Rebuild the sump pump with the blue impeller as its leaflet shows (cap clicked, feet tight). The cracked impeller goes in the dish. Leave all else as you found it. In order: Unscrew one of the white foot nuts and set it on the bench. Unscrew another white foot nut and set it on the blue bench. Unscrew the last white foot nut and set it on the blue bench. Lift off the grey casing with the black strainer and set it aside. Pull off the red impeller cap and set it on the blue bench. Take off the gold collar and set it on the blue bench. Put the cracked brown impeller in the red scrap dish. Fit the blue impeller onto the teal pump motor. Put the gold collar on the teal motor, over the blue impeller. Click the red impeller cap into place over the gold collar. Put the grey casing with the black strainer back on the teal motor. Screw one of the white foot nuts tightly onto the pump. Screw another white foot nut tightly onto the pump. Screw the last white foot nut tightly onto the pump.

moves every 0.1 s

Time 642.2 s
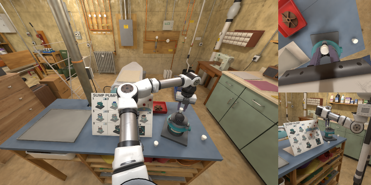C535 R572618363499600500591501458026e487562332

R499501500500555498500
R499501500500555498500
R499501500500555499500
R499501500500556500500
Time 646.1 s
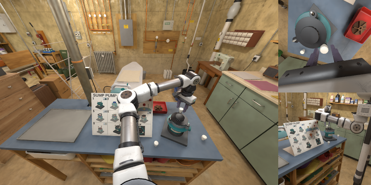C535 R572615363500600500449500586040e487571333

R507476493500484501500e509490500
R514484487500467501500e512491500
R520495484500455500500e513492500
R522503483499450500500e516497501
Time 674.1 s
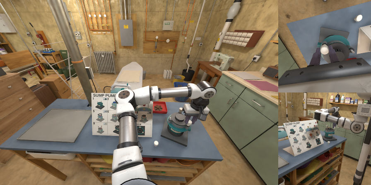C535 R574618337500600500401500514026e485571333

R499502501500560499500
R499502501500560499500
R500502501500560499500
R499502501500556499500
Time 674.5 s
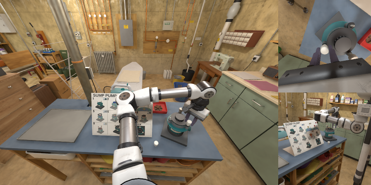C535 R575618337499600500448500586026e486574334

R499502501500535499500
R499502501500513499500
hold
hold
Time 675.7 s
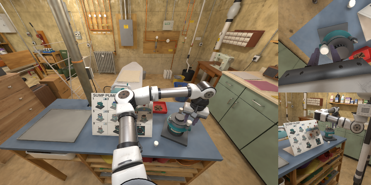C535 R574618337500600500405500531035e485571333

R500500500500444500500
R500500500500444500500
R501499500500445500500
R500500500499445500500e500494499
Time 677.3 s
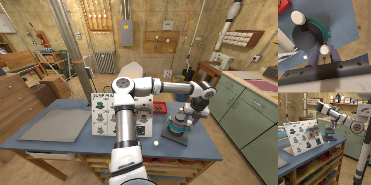C535 R574618337500600500598500480035e484553329

R500500500499445500500e500504501
R500500500500445500500
R500500500500444501500e500500500
R500500500500444501483e501505502
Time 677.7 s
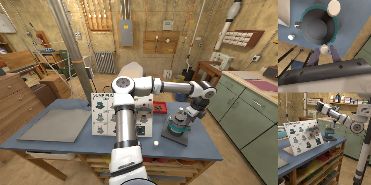C535 R574618337500600500582500557035e484552329

R500500500499445500500
R500500500500449500500
R500500500500467500500
R501500499500491500500
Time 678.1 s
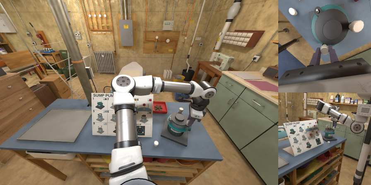C535 R574618337500600500536500593027e485550328

R501500500500520500500
R501500500500543500500
R501501500500554500500
R501501500500557500500
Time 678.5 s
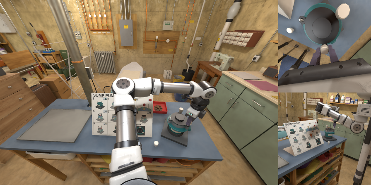C535 R574618337500600500582500557026e485554329

R500501500500557499500
R500501500500557499500e499519505
R500501500500556500500
R500501500500556499500
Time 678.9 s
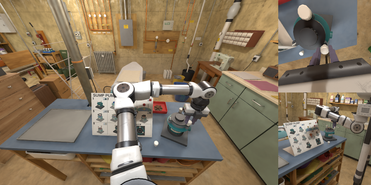C535 R574618337500600500598500479026e484560331

R500501500500556499500
R500501500500556499500
R500501500500556499500
R500501500500556499500
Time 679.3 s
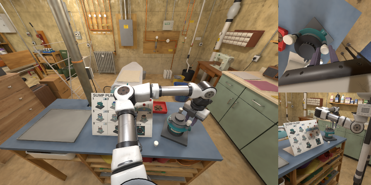C535 R574618337500600500551500414026e485565332

R500501500500555499500
R500501501500555499500
R500501501500556499500
R500502501500554500500
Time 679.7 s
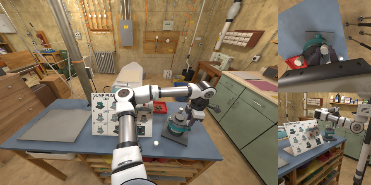C535 R575618337500600500473500404026e485568333

R500502501500546500500
R499502501500538500500
R499502501500534500500
R499502501500533500500
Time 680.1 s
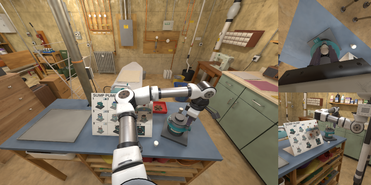C535 R574618337500600500426500433026e485571333

R500502501500534500500
R500502501500534499500e500509501
R499502501500533499500
R499502501500533499500
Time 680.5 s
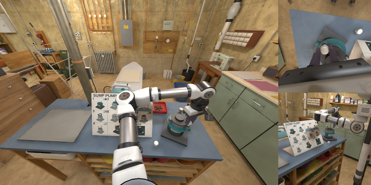C535 R575618337500600500403500475026e485573333

R500502501501534500500e497495499
R500502501501535500500e497488498
R500502501500535500500
R500502501500534500500
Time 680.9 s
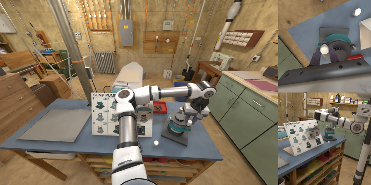C535 R575617337500600500403500524027e485570333

R499502500500534500500
R499502500500535500500
R499502499500535500500
R499502500500535500500
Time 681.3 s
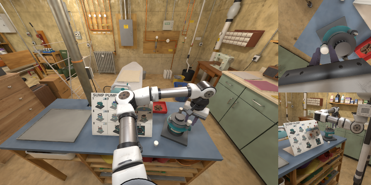C535 R575617337500600500425500566027e485572333

R499501500500535500500
R499501500500535500500
R499501500501535500500
R499501500501533500500
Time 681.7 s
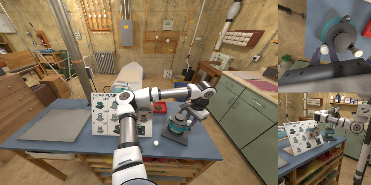C535 R575618337500600500465500594027e485574333

R499501501500521500500
hold
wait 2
R500500501500501500513
hold
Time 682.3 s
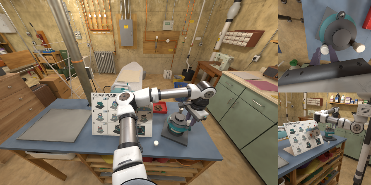C535 R575618337500600500476500597026e485574334

R500499501
hold
hold
hold
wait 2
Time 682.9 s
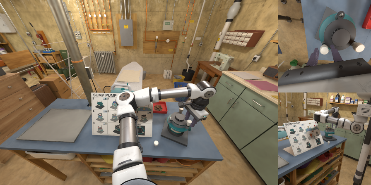C535 R575617337500600500477500597039e486574333

R500488500
R498477499500497500500
R490476497500483500500e489469494
R481484495500467500500e478469491
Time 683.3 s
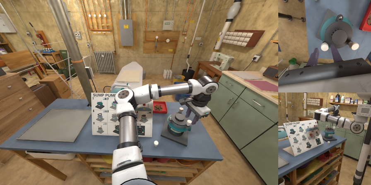C535 R573611336500600500467500595039e484568332

R475495493500456500500
R473505492499451500500
R471508493499448500500
R471508493500447500500
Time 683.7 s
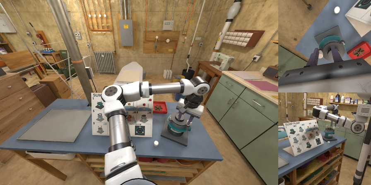C535 R562611333500600500414500552039e472562328

R471508492500447501500
R471509492499448500500
R471511493499448500500e471497485
R471513493499447500500e472500485
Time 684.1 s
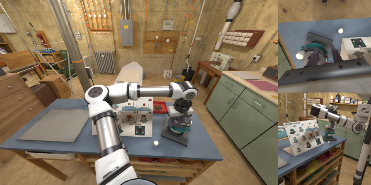C535 R549615330500600500403500477039e459559322

R472518493500447500500e473500484
R471524493500448500500
R471531493500448500500
R471535493499448500500
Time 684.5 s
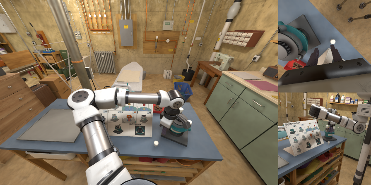C535 R537625327500600501446501416039e448559314

R474537493499451500500
R477537494500458500500
R485533496500473500500
R493526499500487500500
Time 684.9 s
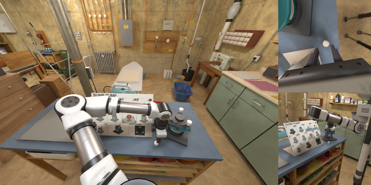C535 R528640324500600500502500400039e440562309

R498515500
hold
hold
hold
hold
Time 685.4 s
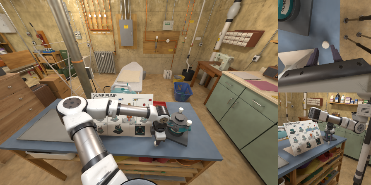C535 R527644324500600500505500400039e440563309

R500509498
R500518496
R500522497
R500520499500500501479
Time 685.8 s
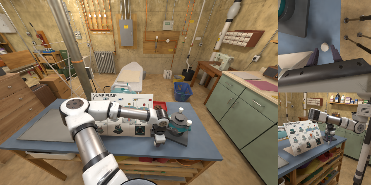C535 R527650323500600500505500400039e441566311

R500513500
R500505500
hold
R500500500
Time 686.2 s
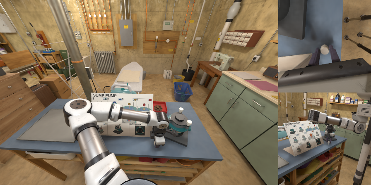C535 R527653323500600500505500400027e442568312

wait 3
R500500500500500500490
hold
hold
R500489500
R501477501500497499500
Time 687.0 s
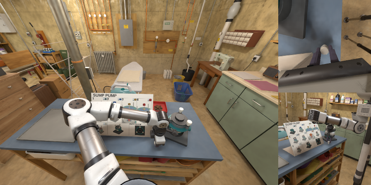C535 R527650323500600500506500400026e441567311

R504465505500483499500
R509459509500468500500
R512458512500458500500
R514461514500453500500
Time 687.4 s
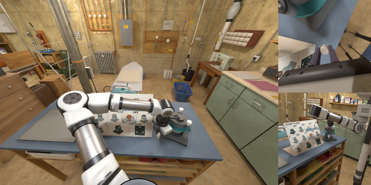C535 R531633327500600500552500415026e443558310

R514462515500451500500e513480503
R514462514500450500500e512491506
R514464514500450500500e511494507
R514468515499450500500e513497509
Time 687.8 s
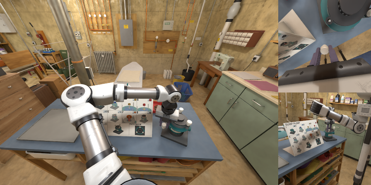C535 R537618333500600500596500471026e448552312

R514473515499450500500e513501510
R514477514500450500500e515500510
R514481515500450500500e515495508
R513485515500450500500e515497508
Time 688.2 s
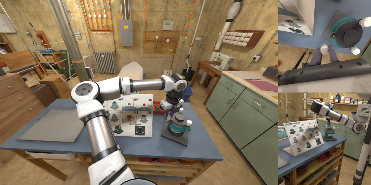C535 R543609340500600500590500543026e455551316

R514488515500450500500e516494507
R514489515500451500500e516500509
R513489514500452500500e515497507
R512491513500455500500e515492504
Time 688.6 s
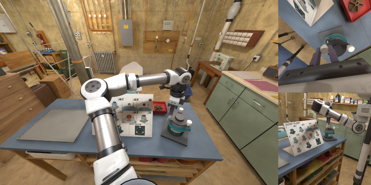C535 R548604346500600500540500592026e461550320

R509501509500468500500
R505511505500482500500
R502511502500492500500
hold
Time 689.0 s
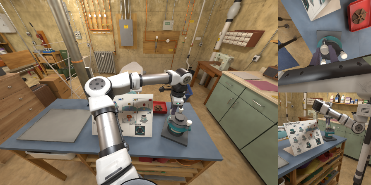C535 R550607348500600500516500599026e464549320

R500500500
hold
hold
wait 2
R500507500500498500500
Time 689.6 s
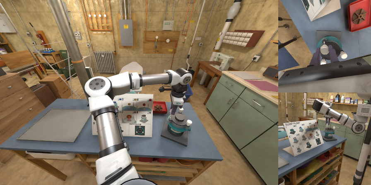C535 R550607348500600500516500599026e464549321

R500514500500495500500
R500517499500494500500
R500516499500494500500
R500510500
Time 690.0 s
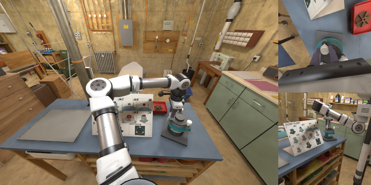C535 R550613348500600500508500600026e464550321

R500503500
hold
hold
R500501500
R500504500
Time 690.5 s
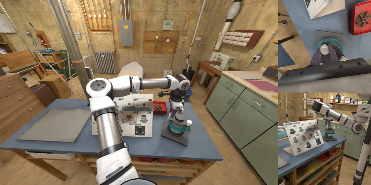C535 R550614348500600500508500600026e464551321

R500506500
R500506500
R500507500
R500506500
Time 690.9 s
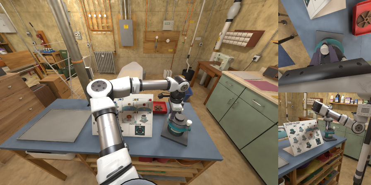C535 R550617348500600500508500600026e464552322

R500504500
R500502501
hold
hold
R500501501501524500500
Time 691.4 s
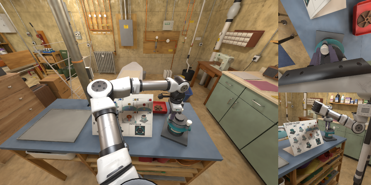C535 R550617348500600500511500599026e464552322

R500500501501548500500
R500500501501559500500e497518505
R500500501501560500500
R500500501501560499500
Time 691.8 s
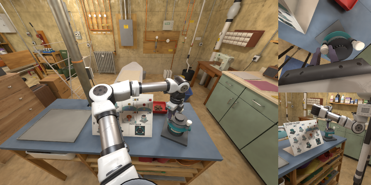C535 R550617347499600500582501557026e463558324

R499501501501560499500
R499501501501560499500
R499501501501560499500
R500501501500560499500
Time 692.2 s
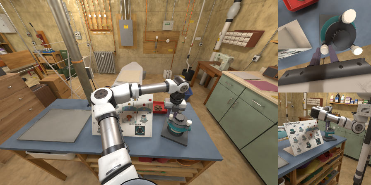C535 R550617348500600500596500473026e463564325

R499501501500559499500
R499501501500559499500e498515502
R499501501500560499500
R499501501500560499500
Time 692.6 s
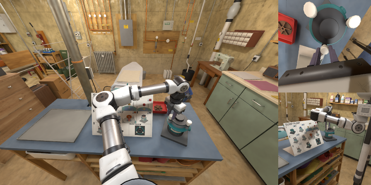C535 R550617348500600500541500409026e463569326

R499501501500560499500
R499501501500560499500
R499501501500559500500
R499501501500559500500e498497499
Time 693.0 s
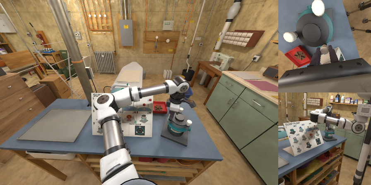C535 R551617348500600500457500410026e464572327

R499501501500560499500
R499501501500560500500
R499501501501560500500
R499501501501559499500e500503500
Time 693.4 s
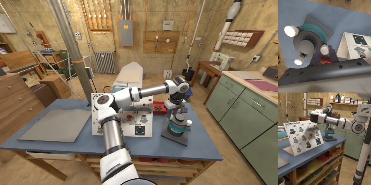C535 R551617348500600500403500476026e464573327

R499501501500559499500e496490497
R499502501501560499500
R499502501501560499500
R499502501500560500500
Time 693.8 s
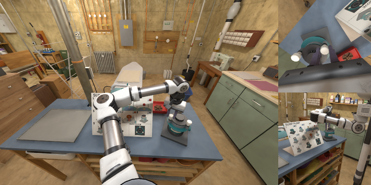C535 R550617348500600500419500559026e464571327

R499502501500556500500
R499502501500535499500
R499502501500513500500
hold
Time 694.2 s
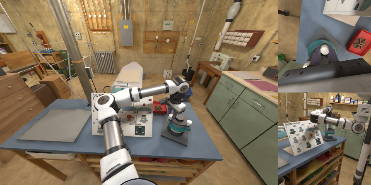C535 R551617348500600500451500587026e464574327

hold
R499501501500499500510
R499501501500496500509
R499501501500476500500
R499500501500454500500
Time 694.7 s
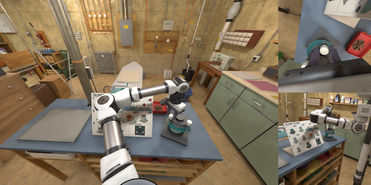C535 R550617348500600500440500580036e464573327

R500499500500443500500
R500499500500441500500
R500500500499441500500
R500500500499441500500
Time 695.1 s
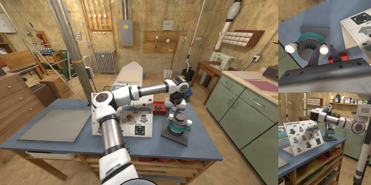C535 R550617348500600500400500507035e463569326

R501500500500441500500
R500500500500441500500
R500500499500441500500
R500500500500441500500
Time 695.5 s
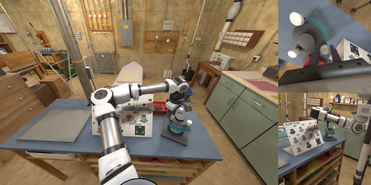C535 R550617348500600500430500429035e463563325

R500500500500441500500e500491498
R500500500499441500500
R500500500499442500500
R500500500500442500500
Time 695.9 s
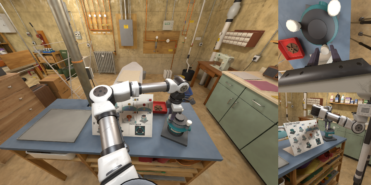C535 R550617348500600500508500400035e463559324

R500499500500441500500
R501499500500441500500
R500500500500441500500e501487496
R500500500500441500500e499501500
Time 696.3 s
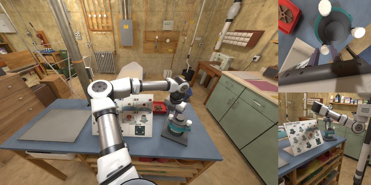C535 R550617348500600500581500441035e464553322

R500500500500441500500
R500500500500442500500e501497499
R500500500500442500500e500503501
R500500500500441500500
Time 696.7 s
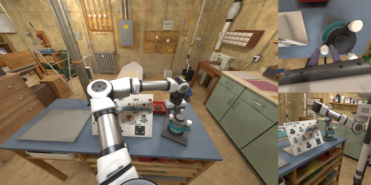C535 R550617348500600500597500523035e464553322

R500500500499441500500e499501500
R500500500499441500483e500503501
R500500500500441500500
R501500500500445500500
